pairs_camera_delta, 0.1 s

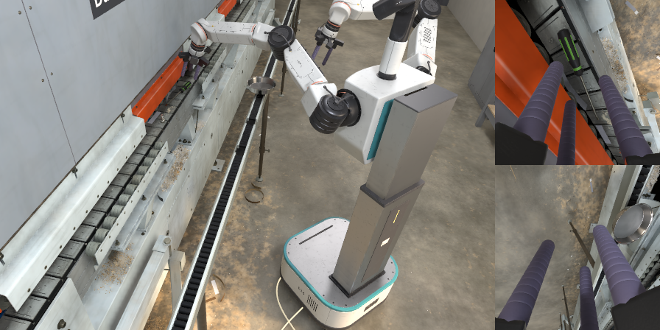R 323 -493 1723, -30 69 66, -69 32 -65, 60. L -282 -443 1786, -34 58 74, 81 58 -8, 56. Camera 1837, 4 -77 -64

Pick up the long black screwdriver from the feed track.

R: position x=+0 y=+0 z=+0 rotation rx=-0.1 ry=+0.0 rz=+0.0 | L: position x=-9 y=-8 z=+31 rotation rx=+2.2 ry=-6.1 rz=-4.3
